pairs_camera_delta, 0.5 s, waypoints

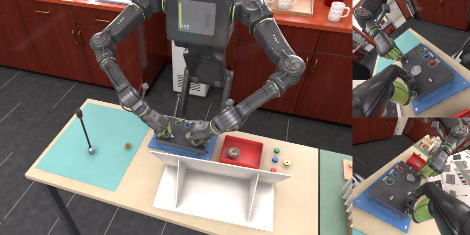R -62 66 1269, 5 67 74, 95 21 -25, 11, tips 15 33 124, 24 59 126, 6 59 125, -10 43 56, -22 42 51. L 99 101 1228, 4 67 74, 95 21 -24, 11, tips 15 -34 124, 23 -60 126, 6 -60 125, -10 -43 56, -22 -42 51. Base. Camera 1789, -2 -72 -69

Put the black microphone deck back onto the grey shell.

R: position x=+0 y=-2 z=-2 grip=+14 thumb thumb_x=+0 thumb_y=-6 thumb_z=+0 index index_x=+0 index_y=+8 index_z=+0 middle middle_x=+0 middle_y=+8 middle_z=+0 ring ring_x=+0 ring_y=-2 ring_z=+8 little little_x=+0 little_y=-2 little_z=+6 | L: position x=+0 y=-1 z=-2 rotation rx=+0.1 ry=+0.1 rz=+0.0 grip=+14 thumb thumb_x=+0 thumb_y=+8 thumb_z=+0 index index_x=+0 index_y=-7 index_z=+0 middle middle_x=+0 middle_y=-6 middle_z=+0 ring ring_x=+0 ring_y=+3 ring_z=+8 little little_x=+1 little_y=+3 little_z=+7 | base forward=+0 left=+0 turn_left=+0.0
